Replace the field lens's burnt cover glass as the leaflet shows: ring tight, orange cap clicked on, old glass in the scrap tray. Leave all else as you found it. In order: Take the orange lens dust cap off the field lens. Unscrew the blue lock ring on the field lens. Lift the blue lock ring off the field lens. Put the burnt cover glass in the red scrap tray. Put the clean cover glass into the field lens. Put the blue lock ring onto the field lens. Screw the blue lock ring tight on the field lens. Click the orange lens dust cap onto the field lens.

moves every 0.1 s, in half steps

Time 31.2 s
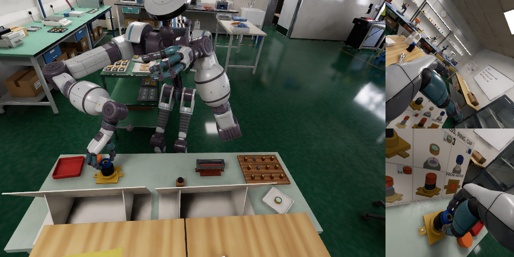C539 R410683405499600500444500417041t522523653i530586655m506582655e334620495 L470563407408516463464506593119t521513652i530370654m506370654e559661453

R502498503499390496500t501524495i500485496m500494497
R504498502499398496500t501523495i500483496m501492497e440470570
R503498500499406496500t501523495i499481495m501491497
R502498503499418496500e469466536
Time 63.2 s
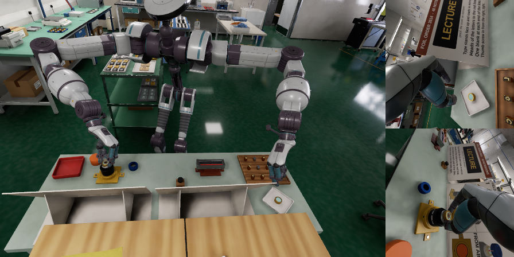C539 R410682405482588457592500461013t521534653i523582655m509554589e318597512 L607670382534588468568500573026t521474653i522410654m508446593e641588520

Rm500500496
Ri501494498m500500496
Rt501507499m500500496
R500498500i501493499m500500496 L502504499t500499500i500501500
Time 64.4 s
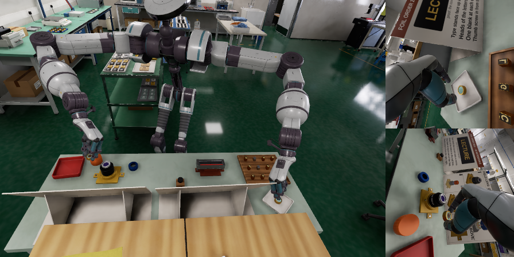C539 R389677409477588459587500450014t521534653i523581655m509555579e311593527 L615691378535588468568500574023t521472653i523412654m508446593e639594512

R392510517500514500500e475500567 L512532493
R395512517500514500500
R401530515500516500500
R415552514500518500500
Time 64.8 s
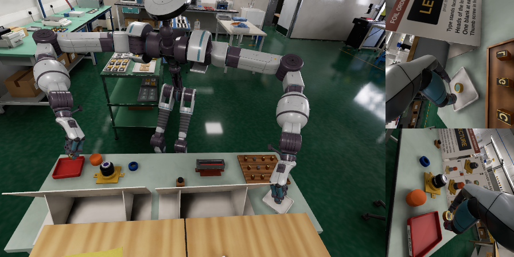C539 R367680413473588462581499441014t521534653i523581655m509555579e306594540 L616695377535588468568500574023t521472653i523412654m508446593e638596511

R448560507501516502500t500508498 L500500500
R478554501501512502500i501492498
R497532500t501510498i502491498
hold
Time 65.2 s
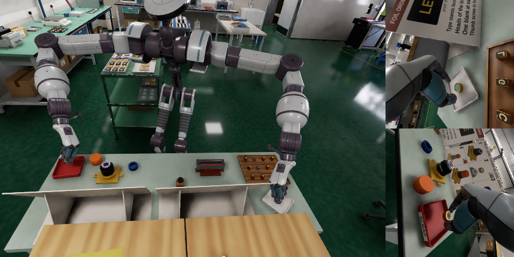C539 R360691414469589465575500434013t521535653i523581655m509555579e306600542 L616696377535588468568500574023t521472653i523412654m508446593e638596511

R500498500t501511498i501489497
hold
hold
hold
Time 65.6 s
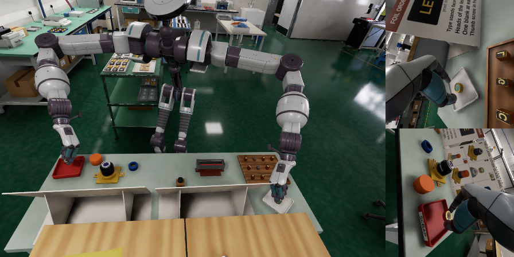C539 R359691414469588465575500434013t521535653i523581655m509555579e306600542 L616695377535588468568500574023t521472653i523412654m508446593e638596511

R500522500e502504493 L498514501
R500542500e503512490 L496526505
R500548500e503516490 L496532505
R498538501 L498526501
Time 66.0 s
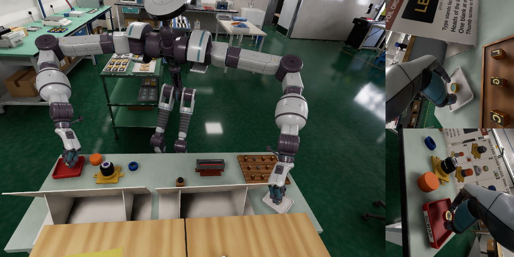C539 R360698414469589465575500434013t521535653i523581655m509555579e306602540 L616700378535588468568500574023t521472653i523411654m508446593e638597510

R499526498 L500512500
R500520500
R500510500
hold
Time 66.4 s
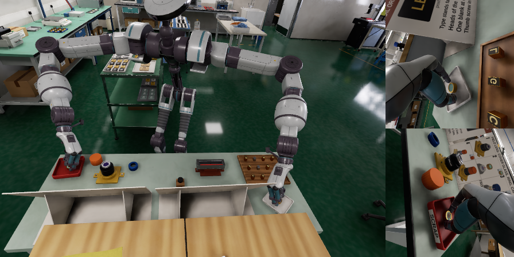C539 R359702414469588465575500434013t521535653i523581655m509555579e307604539 L616701378535588468568500574023t521472653i523411654m508446593e638598509

L500502500
Rt501506499i501495499 Lt500496500i500502500
Rt500501500i500499500 Lt500494500i500503500
Rt500499500i500501500 Li500503500
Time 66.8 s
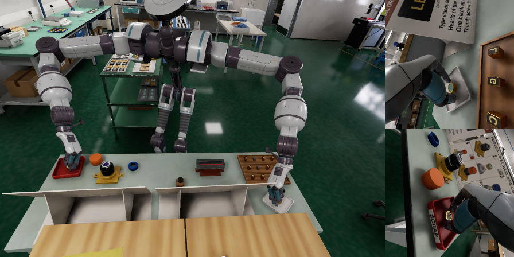C539 R359702414469588465575500434014t521534653i523582655m509555579e307604539 L616701378535588468568500574019t522469653i523413654m508446593e638598509

Lt500495500i500504500
Rt500499500i500501500 Lt500496500
Rt500499500 Lt500496500i500504500
Rt500495500i499505500m500500501 Lt500498499i500502500
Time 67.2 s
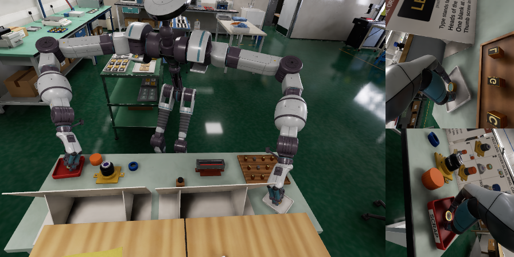C539 R359702414469588465575500434016t521532653i523583655m509555579e307604539 L616701378535588468568500574014t522465654i523416655m508446593e638598509

Rt500495500i499507500m500499506 Lt501494498i501506499m500500497
Ri499505500m500500507 Lt501490497i502510497m500501496
Rt501499500i500501500m500500507 Lm500501496
Rm500500507 Lt500489498i501511498m500500496
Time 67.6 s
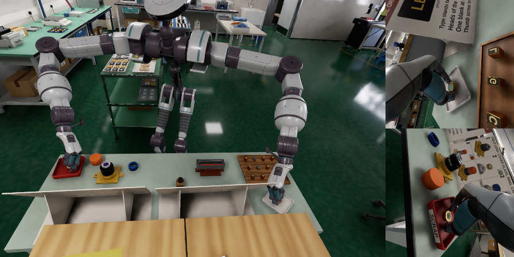C539 R359702414469588465575500434024t521528653i522589655m509555586e307604539 L616701378535588468568500574012t522464653i523417654m509446589e638598509

Rm500500503 Lm500500496
Rm500500503 Lm500500496
Rm500500503 Lt501489497m500500496
hold
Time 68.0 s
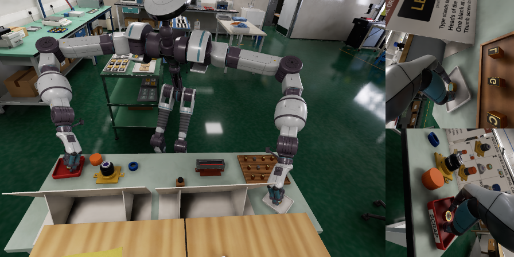C539 R359702414469588465575500434023t521528653i522589655m509555590e307604539 L616701378535588468568500574012t521464653i523417655m509446585e638598509

Lm500500496
hold
hold
R501480502 L500482500m500499498
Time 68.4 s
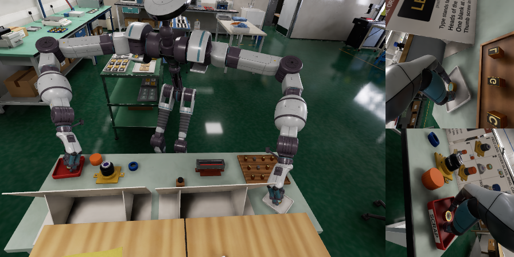C539 R359702414469588465575500434023t521528653i522589655m509554592e307604539 L616701378535588468568500574012t521464653i523417655m509446580e638598509

R501458502 L500462500500502500500
R502444499 L498436504500508500500
R501450502 L492420509500512500500
R500468500 L472412519500516500500
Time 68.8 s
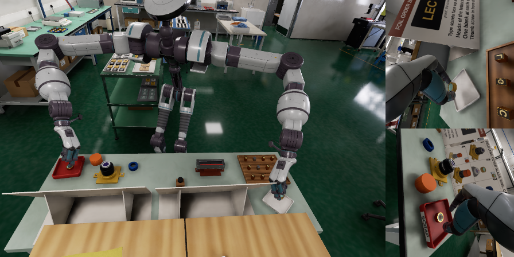C539 R360692414469588465575500434023t521528653i522589655m509554592e306600542 L615690379534588466571500570012t521464653i523417655m509445579e639593513

L449418531501520502500
L427440546501520502500
R500500500 L413464554501518502500
L408480557500516500500
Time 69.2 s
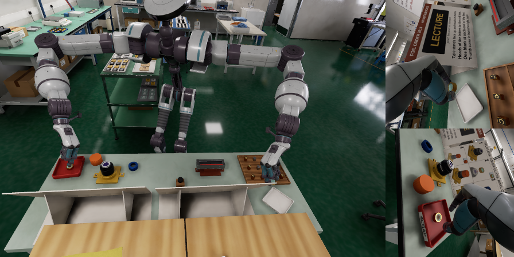C539 R360691414469588465575500434023t521528653i522589655m509554592e306599542 L603677386529588462579500561012t521464653i523417655m509445579e641586521

L405484557501516502500e503488520
L400486550501516502500e502498513
L398488544501518502500
L395494537501518502500
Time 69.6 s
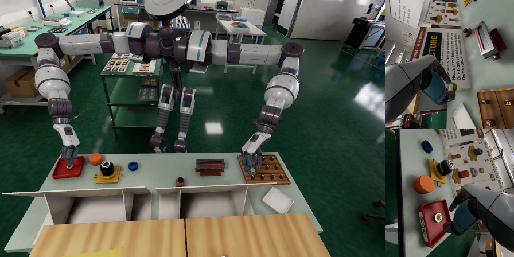C539 R360691414469588465575500434023t521528653i522589655m509554592e306600542 L580673398524588459587500550012t521464653i523417655m509445579e641585524

L393496531501516502500
L391496522500516500500
L389496516500516500500
L388500512501518502500
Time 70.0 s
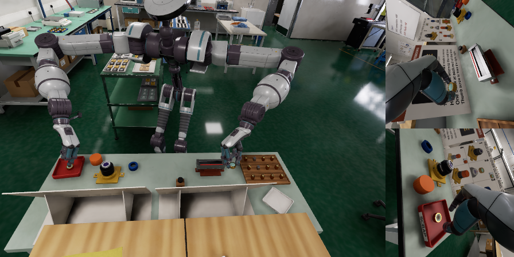C539 R360691414469588465575500434023t521528653i522589655m509554592e306600542 L557672403519588456592500540012t521464653i523417655m509445579e640589517

L389500509501518502500t502490497m500499500
L390500508501516502500
L389500509501516502500
L392500509500516500500
